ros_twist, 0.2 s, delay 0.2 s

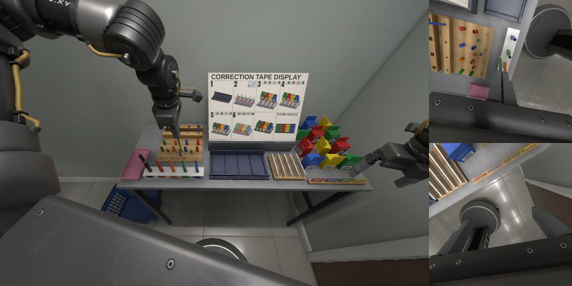R 445 -385 211, 0 0 -100, 0 -100 0, 110. L 421 241 246, 1 0 -100, -96 -27 -1, 1. Camera 125 21 597, 63 18 -76, 27 -96 0

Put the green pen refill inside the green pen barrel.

right_twist: {linear: {x: 0.000, y: 0.000, z: 0.000}, angular: {x: 0.00, y: 0.00, z: 0.00}}
right_gripper: {position: 0.110}
left_twist: {linear: {x: -0.015, y: -0.007, z: -0.004}, angular: {x: 0.00, y: 0.00, z: 0.00}}
left_gripper: {position: 0.000}
